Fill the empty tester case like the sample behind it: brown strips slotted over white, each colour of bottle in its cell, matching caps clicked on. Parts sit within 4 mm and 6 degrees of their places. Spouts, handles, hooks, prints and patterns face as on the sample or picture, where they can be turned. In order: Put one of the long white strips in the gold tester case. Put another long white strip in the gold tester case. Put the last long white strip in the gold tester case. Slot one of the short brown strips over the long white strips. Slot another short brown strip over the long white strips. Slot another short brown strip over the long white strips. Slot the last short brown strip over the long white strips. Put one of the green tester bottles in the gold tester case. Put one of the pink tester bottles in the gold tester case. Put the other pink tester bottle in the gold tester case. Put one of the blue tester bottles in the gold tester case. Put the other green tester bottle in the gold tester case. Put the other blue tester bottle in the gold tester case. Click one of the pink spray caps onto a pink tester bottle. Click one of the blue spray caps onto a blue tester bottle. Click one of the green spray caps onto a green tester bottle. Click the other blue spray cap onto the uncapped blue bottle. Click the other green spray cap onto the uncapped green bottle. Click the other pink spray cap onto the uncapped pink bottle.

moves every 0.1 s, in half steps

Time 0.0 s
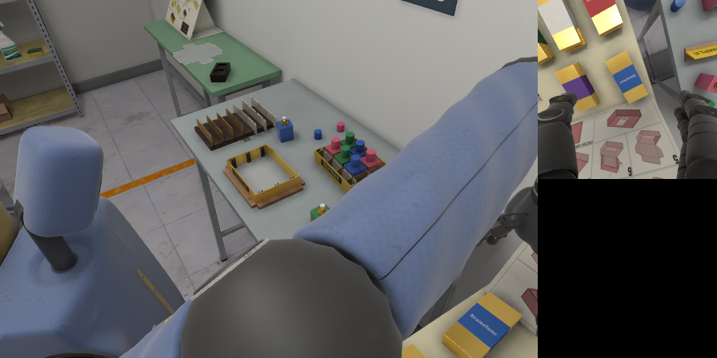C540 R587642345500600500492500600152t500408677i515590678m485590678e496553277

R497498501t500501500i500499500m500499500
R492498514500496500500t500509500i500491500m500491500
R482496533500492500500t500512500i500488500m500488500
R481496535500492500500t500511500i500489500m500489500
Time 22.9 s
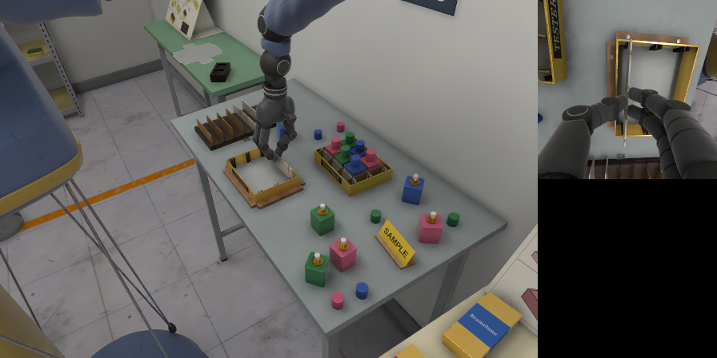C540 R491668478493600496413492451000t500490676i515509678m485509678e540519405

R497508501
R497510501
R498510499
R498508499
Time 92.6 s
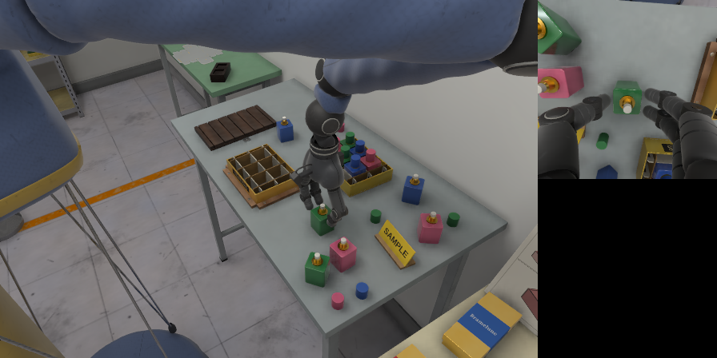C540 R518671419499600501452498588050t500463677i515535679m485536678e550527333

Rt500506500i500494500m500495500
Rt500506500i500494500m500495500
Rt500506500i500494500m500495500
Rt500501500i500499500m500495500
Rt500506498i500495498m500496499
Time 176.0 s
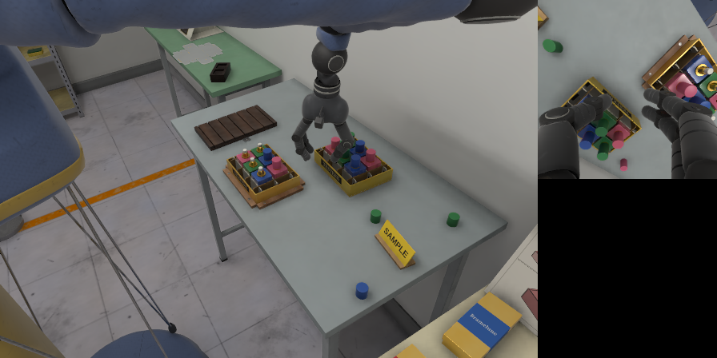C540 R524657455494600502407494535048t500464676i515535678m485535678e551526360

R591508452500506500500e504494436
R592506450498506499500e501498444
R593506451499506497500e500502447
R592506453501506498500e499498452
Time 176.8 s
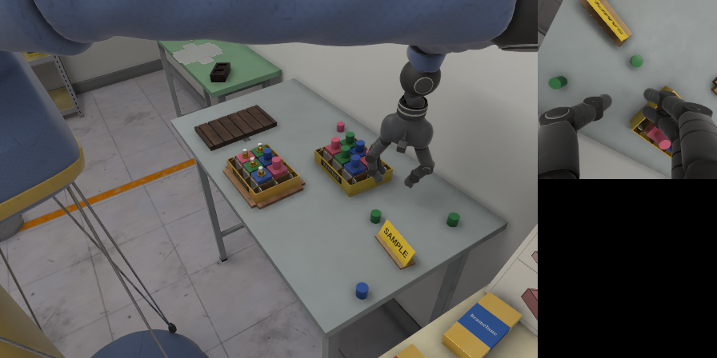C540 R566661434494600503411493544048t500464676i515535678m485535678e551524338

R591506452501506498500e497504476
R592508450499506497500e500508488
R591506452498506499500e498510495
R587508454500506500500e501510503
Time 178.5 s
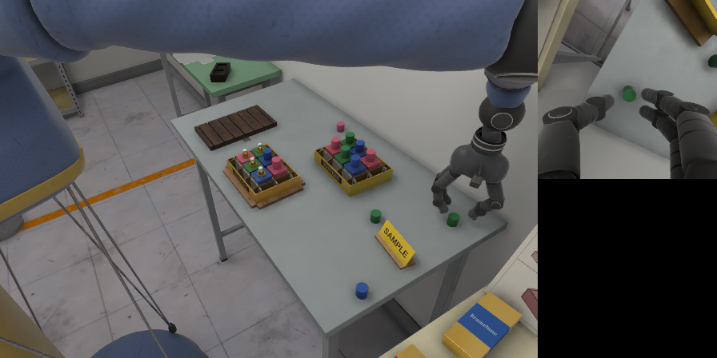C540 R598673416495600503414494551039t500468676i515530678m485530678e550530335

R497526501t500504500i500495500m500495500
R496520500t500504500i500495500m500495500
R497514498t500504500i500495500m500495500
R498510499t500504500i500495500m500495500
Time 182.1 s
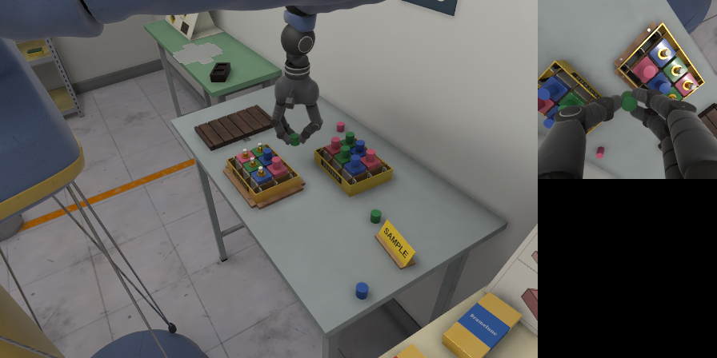C540 R503651473494600502405494532011t500482676i515516678m485515678e548524381

R410502551502494501500
R415508547500494500500
R422514542500496500500
R447522530e481522547
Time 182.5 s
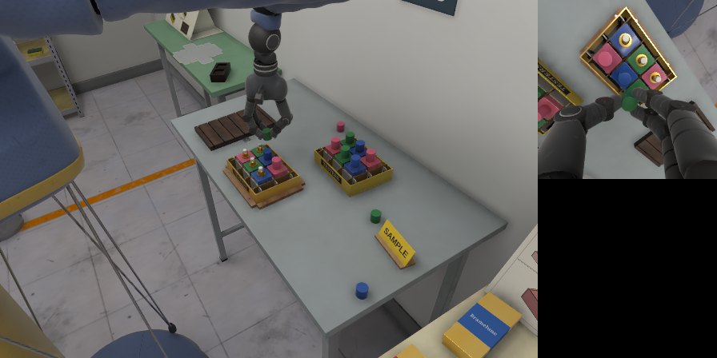C540 R484653483494600502404494528011t500482676i515516678m485515678e543529397

R471524516502498501500e487516527
R485514506t500517493i500485494m500486494e495512509
Rt500516494i500486495m500487495e500508500
R498498499
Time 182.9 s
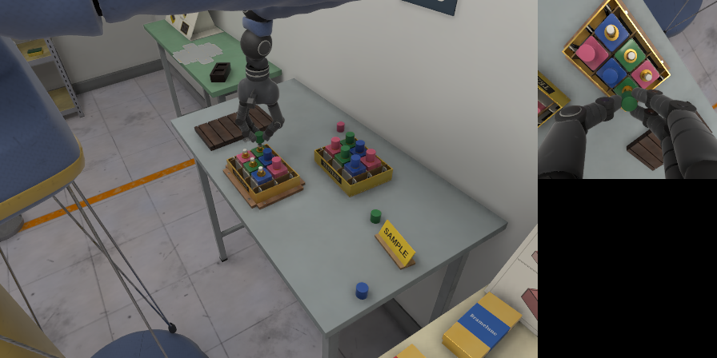C540 R481657486494600502404494527011t500482676i515516678m485515678e541531401

hold
hold
hold
R495500502498500499500
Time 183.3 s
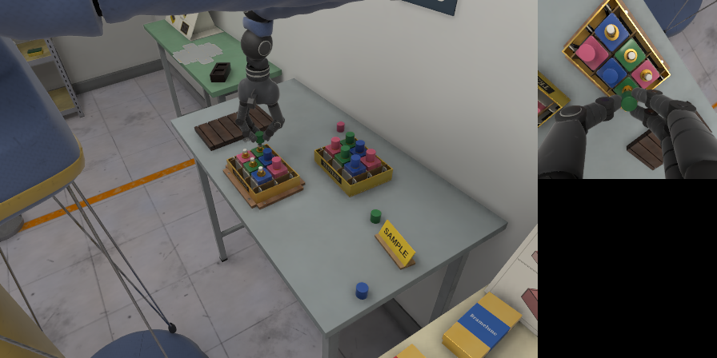C540 R481657486494600502404494527011t500481676i515516678m485515678e541531401

R493504501
R496510500
R498514499
R498516499
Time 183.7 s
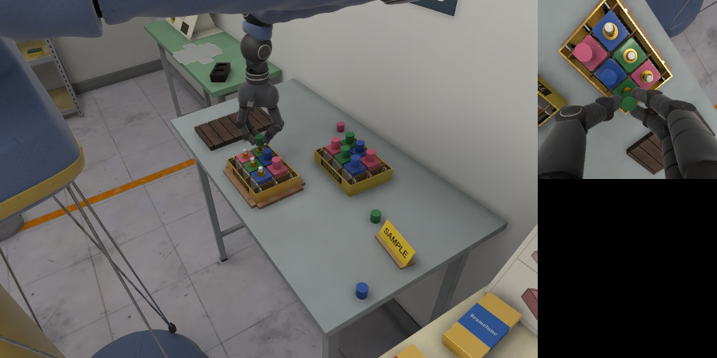C540 R480660486494600501404494527011t500481676i515516678m485515678e541533402

R497514501
R496514500
R496514500
R497512501
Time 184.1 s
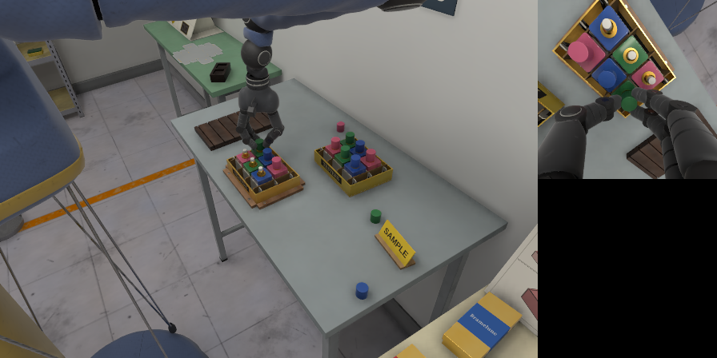C540 R480664486494600501404494527011t500481676i515516678m485515678e540535403

R498512499
R498512499
R498514499t500518493i500485494m500486495
R497516501t500520491i500484493m500485494
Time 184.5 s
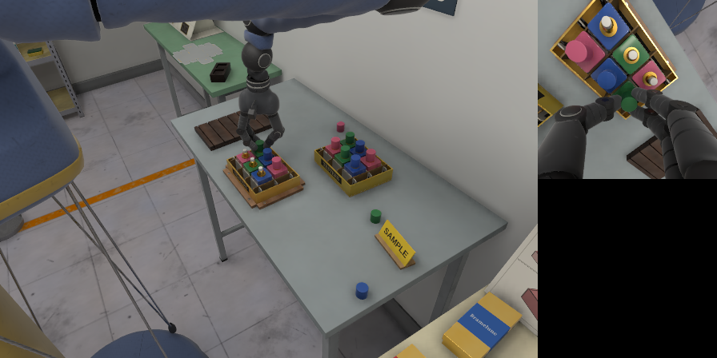C540 R480665486494600502404494527010t500482676i515515678m485515677e540537402

R497520501t500522490i500482493m500483493
R498522499t500523489i500481492m500482492
R497522498m500482493
R497522498498500499500
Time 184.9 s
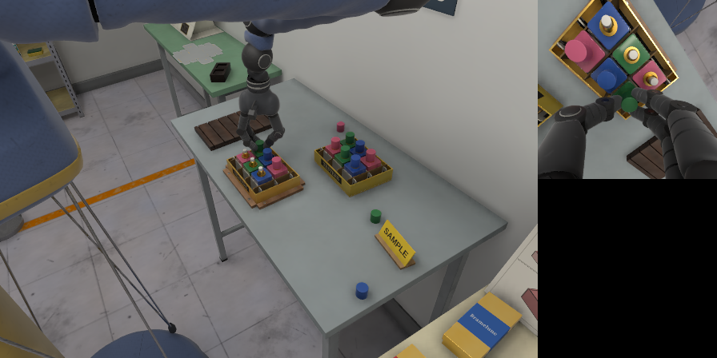C540 R480665486494600502404494527010t500482675i515515677m485514677e540537402

hold
hold
R497508498t500512496i500490497m500491497
R497498498t500500501i500499500m500499500
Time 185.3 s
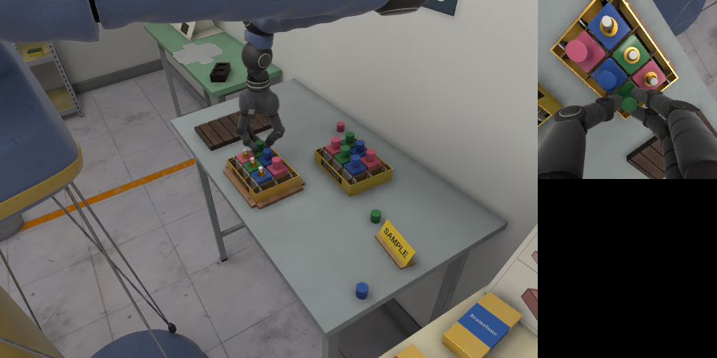C540 R480665486494600501404494527011t500482676i515516677m485515677e540537403

R496496500t500499500i500501500m500501500
Rt500498500i500502500m500502500
R493496501t500497499i500503500m500503500
Rt500492500i500509500m500509500
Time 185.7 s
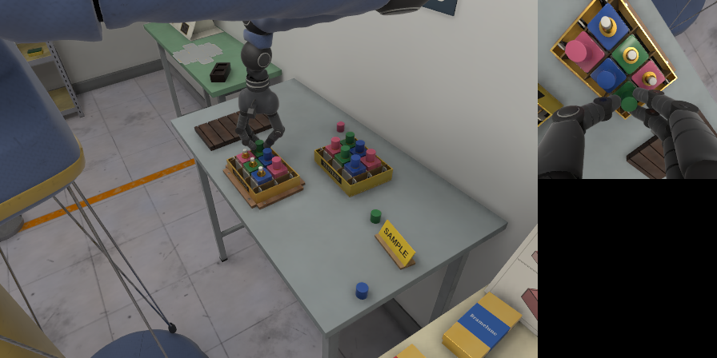C540 R480665486494600501404494527017t500479676i515518678m485518677e540537403

R493496501t500491500i500511500m500512500
Rt500495500
Rt500498501i500504501m500504501
hold
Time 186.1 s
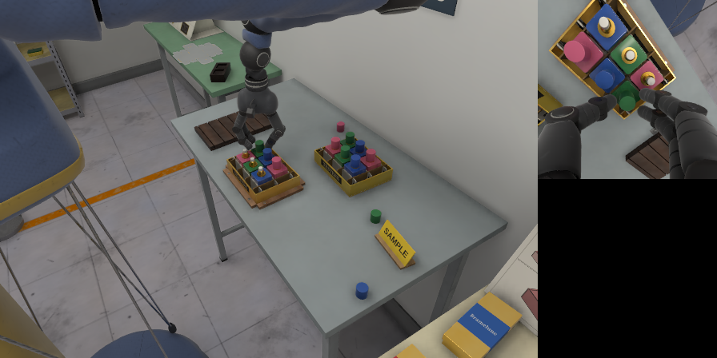C540 R479664486494600501404494527033t500472676i515528678m485528678e540537403

R498494499t500494501i500505501m500505501
R498476499t500492500i500507500m500507500
R500456496m500507500e507472492
R507452479e515468474
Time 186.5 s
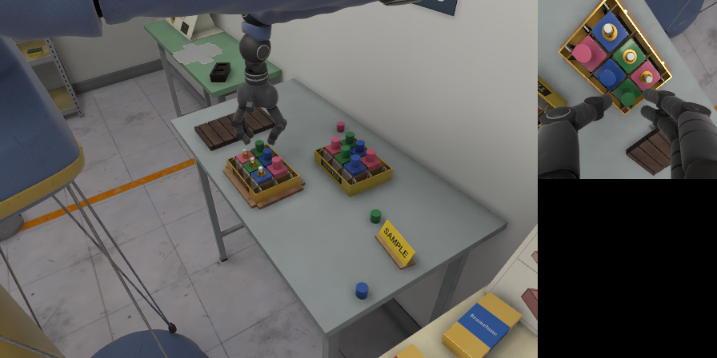C540 R480658485495600501404494527047t500464677i515534678m485534678e540533402

R518460455e522470453
R532476431
R541488413
R544498403
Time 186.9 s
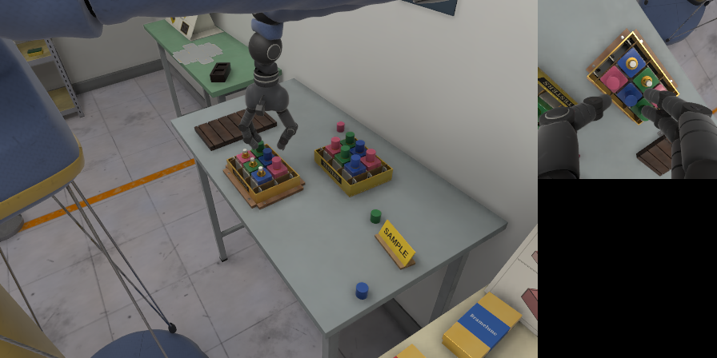C540 R488654468494600501404494527048t500464677i515535678m485535678e546528387

R545504402e525492393
R544506403
R544504403
R543504402
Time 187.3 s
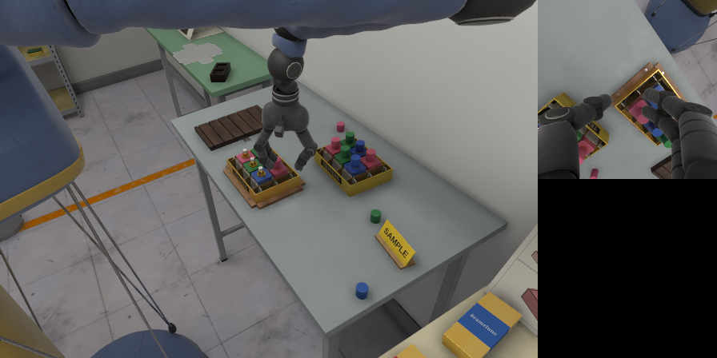C540 R498656446494600501404494527048t500464677i515535678m485535678e551527363

R545504402e506492382
R544506403e500494384
R544506403e495494381
R543506402e490494382
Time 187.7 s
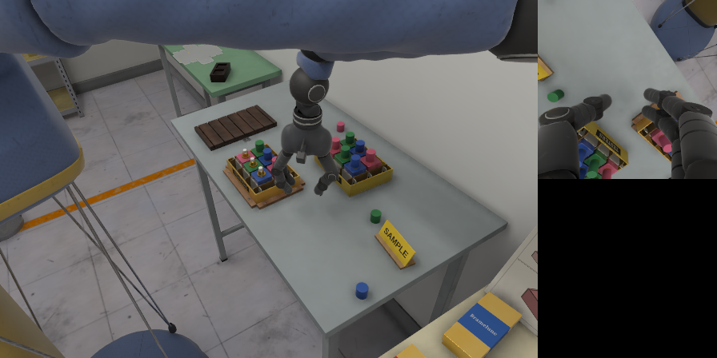C540 R509657424494600501404494527048t500464677i515535678m485535678e551526336

R544502403e483494381
R544504403e478496383
R544504403e473492387
R544506403e469492387
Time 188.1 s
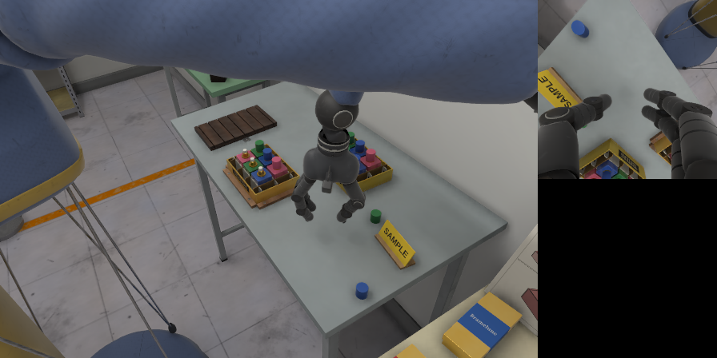C540 R519659402494600502404494527048t500464677i515535678m485535678e546524311

R544506403e464492391
R544506403e461492394
R543506405e457496403
R540514410e459498413
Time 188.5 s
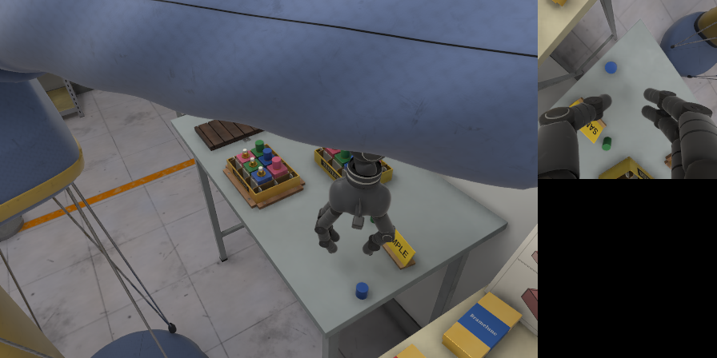C540 R530661381494600502404494527048t500464677i515535678m485535678e537523288

R537520420e463500427
R525526443e477500455
R513526468
R504516489
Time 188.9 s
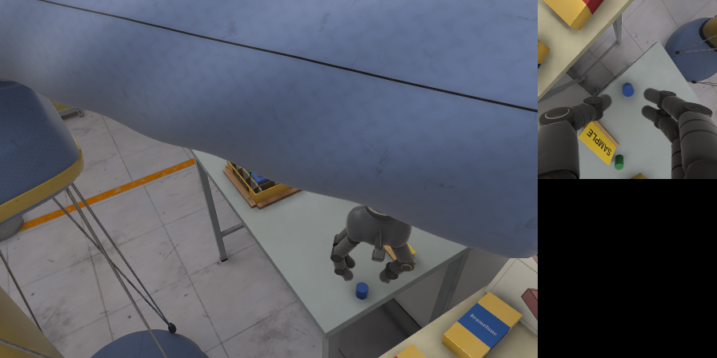C540 R535667370494600501404494527048t500464677i515535678m485535678e532523278

hold
R497496501
hold
R497498501t500504500i500495500m500495500
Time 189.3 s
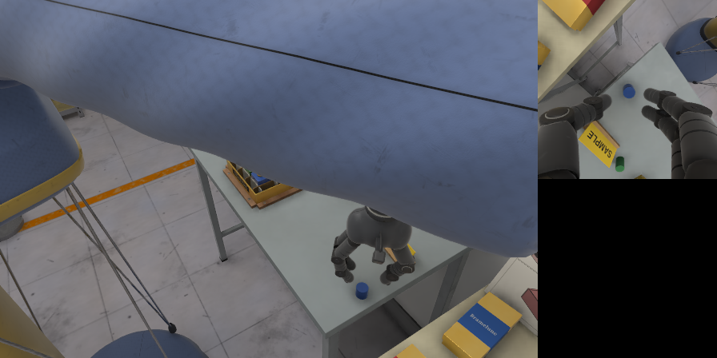C540 R535667370494600501404494527048t500464677i515535678m485535678e532523278

R496514503t500505500i500494500
R495530502m500495500
R496534500t500505500i500494500m500495500
R497532501503500499500t500505500i500494500m500495500
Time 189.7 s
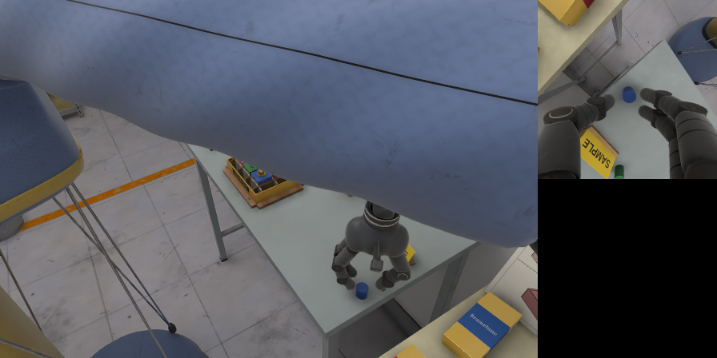C540 R535674370494600501404494527036t500470676i515528678m485529678e533525280

R497526501t500505500i500494500m500495500
R496520500t500505500i500494500m500495500
R496514500t500505500i500494500m500495500
R498512499t500505500i500494500m500495500
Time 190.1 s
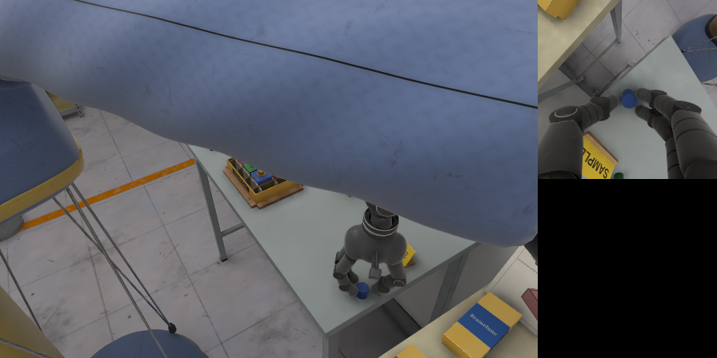C540 R534679370494600502404494527023t500476676i515521678m485523678e534527282

R498506499t500505500i500494500m500495500
Rt500505500i500494500m500495500
Rt500501500i500498500m500495500
Rt500499500i500499499m500495500
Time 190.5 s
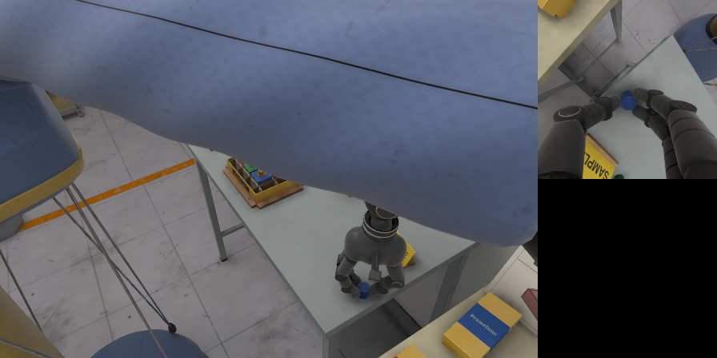C540 R535680370494600502404494527017t500478677i515518679m485518678e534527282

Rt500502500i500497499m500499500
Rt500512496i500490497m500494497
R497494501t500519492i500486495m500489495
R497474501t500519492i500485494m500487494
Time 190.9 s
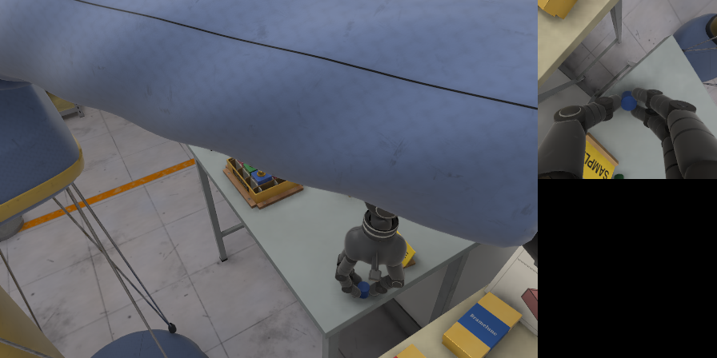C540 R534679370494600502404494527013t500481676i515516678m485517678e534527282

R496450503i500485494m500487495
R488428514i500484494
R479416530t500519492m500486495e499478497
R468424549t500521491i500482493m500484494
